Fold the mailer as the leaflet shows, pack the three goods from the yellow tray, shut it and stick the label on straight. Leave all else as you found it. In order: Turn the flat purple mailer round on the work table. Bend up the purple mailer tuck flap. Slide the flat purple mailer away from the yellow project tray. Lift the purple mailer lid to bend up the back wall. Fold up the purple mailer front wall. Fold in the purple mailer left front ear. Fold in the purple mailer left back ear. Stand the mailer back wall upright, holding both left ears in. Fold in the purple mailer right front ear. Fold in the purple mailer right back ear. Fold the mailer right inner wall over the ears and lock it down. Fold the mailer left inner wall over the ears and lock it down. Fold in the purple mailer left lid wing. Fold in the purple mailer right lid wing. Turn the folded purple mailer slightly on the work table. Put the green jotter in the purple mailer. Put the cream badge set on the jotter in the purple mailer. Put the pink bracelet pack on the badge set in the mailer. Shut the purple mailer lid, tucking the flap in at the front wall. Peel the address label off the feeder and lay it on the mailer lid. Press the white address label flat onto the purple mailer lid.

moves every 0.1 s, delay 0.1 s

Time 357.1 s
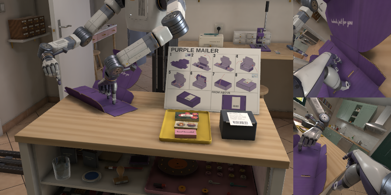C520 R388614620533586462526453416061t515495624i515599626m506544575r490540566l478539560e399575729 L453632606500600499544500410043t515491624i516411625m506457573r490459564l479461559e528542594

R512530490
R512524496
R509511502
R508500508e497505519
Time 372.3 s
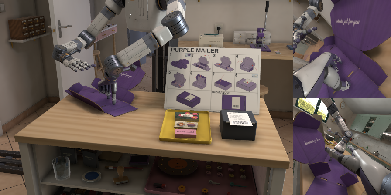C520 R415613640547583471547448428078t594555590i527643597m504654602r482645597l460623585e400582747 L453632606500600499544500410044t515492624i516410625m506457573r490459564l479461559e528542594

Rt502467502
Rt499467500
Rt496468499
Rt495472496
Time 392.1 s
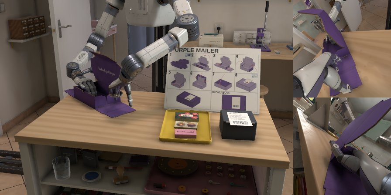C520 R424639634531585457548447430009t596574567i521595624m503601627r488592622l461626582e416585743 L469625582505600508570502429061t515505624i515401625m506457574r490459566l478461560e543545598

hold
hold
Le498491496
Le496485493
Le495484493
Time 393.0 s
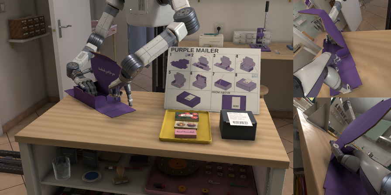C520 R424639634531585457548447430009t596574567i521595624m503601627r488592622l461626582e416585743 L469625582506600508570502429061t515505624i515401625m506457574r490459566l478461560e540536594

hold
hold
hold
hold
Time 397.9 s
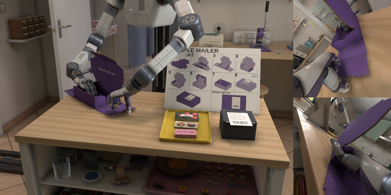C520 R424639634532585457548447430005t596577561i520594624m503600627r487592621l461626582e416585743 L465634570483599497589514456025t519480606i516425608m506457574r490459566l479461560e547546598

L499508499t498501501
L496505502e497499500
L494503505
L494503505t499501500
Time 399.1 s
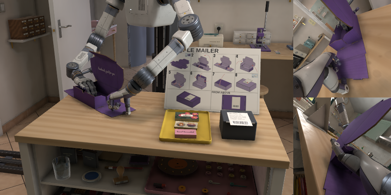C520 R424639634532585457548447430005t596577561i520594624m503600627r487591621l461626582e416585743 L464635571483599496589513456028t515483607i516425608m506457574r490459566l479461560e546546598

L495486504t503497499
L494481505
L493476507
L491472510503503499500t503496498e503481494
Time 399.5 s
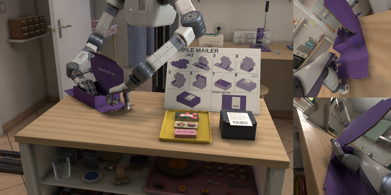C520 R424639634532585457548447430005t596577561i520594624m503600627r487591621l461626582e416585743 L463628572483599496589513456027t516483607i516425608m506457574r490459566l479461560e549542597

L489471513505505498500t502496498
L492481509504504498500
L496494504
hold
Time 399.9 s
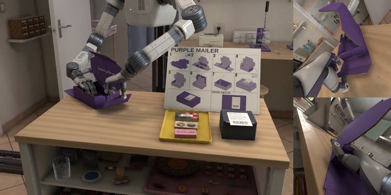C520 R424639634532585457548447430005t596577561i520594624m503600627r487592621l461626582e416585743 L461619576485599501587514452024t517479605i516425608m506457574r490459566l479461560e549536595

Lt501500500
L497499502
L490488511503503499500t501501501
L483477521505507497500t500501501
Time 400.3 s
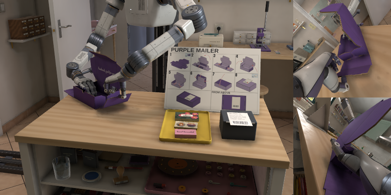C520 R424639634532585457548447430005t596577561i520594624m503600627r487591621l461626582e416585743 L460617577485599503586514451024t517480606i516425608m506457574r490459566l479461560e549535595

L478474528506508496500
L477478531506508496500
L476484532505507497500t500501500e480492496
L475489531504505497500
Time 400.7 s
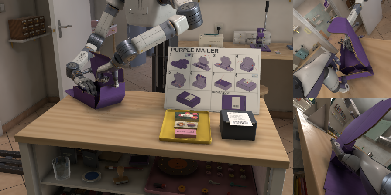C520 R424639634532585457548447430005t596577561i520594624m503600627r487592621l461626582e416585743 L450607590491599512581514443026t517481606i516425608m506457574r490459566l479461560e542531593

L478495525
L483499519501501499500
L490501511
hold
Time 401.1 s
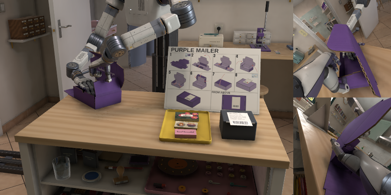C520 R424639634532585457548447430005t596577561i520594624m503600627r487592621l461626582e416585743 L443605599493599514580514441027t517482606i516425608m506457574r490459566l479461560e537531593

L507503489t500499500
L517504475
L526503463e514499500
L531500458e515497500
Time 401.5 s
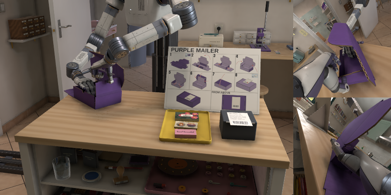C520 R424639634532585457548447430005t596577561i520594624m503600627r487592621l461626582e416585743 L450606591493599514580514441026t517481607i516425608m506457574r490459566l479461560e540531593

L532499456e513497500
L531500458e509498500
L528500461
L524500466
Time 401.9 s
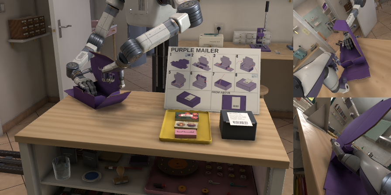C520 R424639634532585457548447430005t596577561i520594624m503600627r487592621l461626582e416585743 L464605574493599514580514441026t517481606i516425608m506457574r490459566l479461560e545531593

L514501480
L504502493
L499502498500500500500
hold
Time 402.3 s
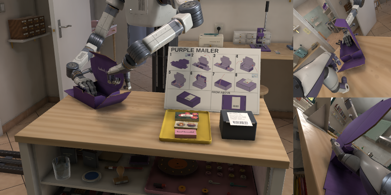C520 R424639634532585457548447430005t596577561i520594624m503600627r487592621l461626582e416585743 L468605569493599514580514441026t517481606i516425608m506457574r490459566l479461560e545531593

L499501499
hold
Lt500502504i500497505m500500504
Lt501509513i501487515m499495523
Lt501520517i502476516m499472544
Lt498526511i504475509m500448543
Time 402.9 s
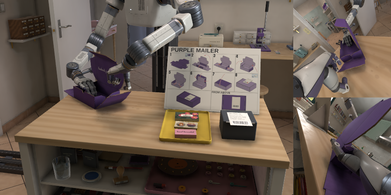C520 R424639634532585457548447430005t596577561i520594624m503600627r487592621l461626582e416585743 L468605570493599514580514441037t517487616i517415620m506455590r490459566l479461560e545531593

Lt498521504i506487503m501445526
Li505494500m502463507
Lm501484500
hold
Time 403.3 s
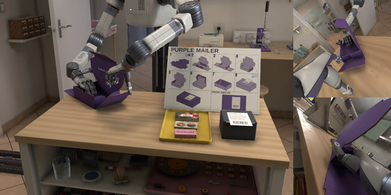C520 R424639634532585457548447430005t596577561i520594624m503600627r487592621l461626582e416585743 L468605570493599514580514441096t515511623i522396625m506399626r490459566l479461560e545531593

hold
Lm500499500
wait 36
L505503494498505498500t499490501i500508502m500506500
L510505489496509497500t499484501i500517501m500512500
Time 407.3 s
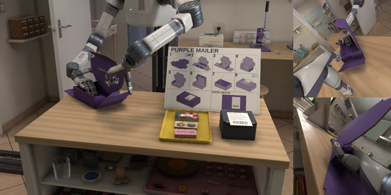C520 R424639634532585457548447430005t596577561i520594624m503600627r487592621l461626582e416585743 L468605569493599514579514441096t516511623i523394624m506394625r490459566l479461560e544531593

L513505486495511497500t500486501m500512500
L513505486494511496500t500488500i500511500m500512500
L513505487494511496500t500488500i501512500m500512500
L511507489495510496500t500487500i500513500m500512500
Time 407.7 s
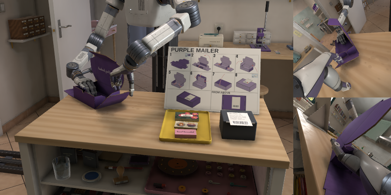C520 R424639634532585457548447430005t596577561i520594624m503600627r487592621l461626582e416585743 L473607565499600507571506429071t515495625i523411625m506407625r490459566l479461560e542531593

L502515499497506498500t500488500i500512500m500512500
L490521513t500497500i500505500m500511500e493505500
L480511524t500498500i500503500m500505500
L475495529t500501500i500501500m500500499
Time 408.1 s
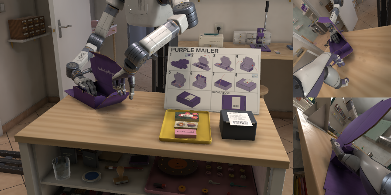C520 R424639634532585457548447430005t596577561i520594624m503600627r487592621l461626582e416585743 L475612565503600502564500423043t515482625i524426625m506423625r490459566l479461560e539532593

L477489527500500500500t500495499i500503499m500501499l500500499
L479493526t501488498i500505499m500501500r500500497l500500497
L480495524t501483497i500507499m500503501l501500497
L480496523t500502501i500496501m500495503r500500501l501500501
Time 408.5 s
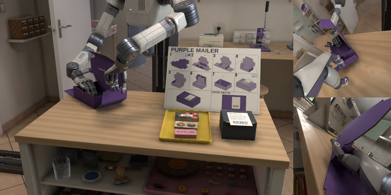C520 R424639634532585457548447430005t596577561i520594624m503600627r487592621l461626582e416585743 L465608576502600502564500423032t515478624i523430624m506432622r490459565l478461558e540530593

L481498522501500500500m500492504r500500502l500500502e493497499
L482500521502500501500m500489503r500500502
L484502518503500502500m500492502r500500501
L485503517504500502500
